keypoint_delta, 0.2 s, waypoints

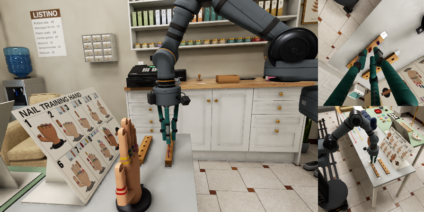R 25 288 646, 1 100 0, -13 0 -99, 25. Base. Camera 1127, -1 24 97, 100 4 0

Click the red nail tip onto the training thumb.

R500500500500500500500500500 B500500500
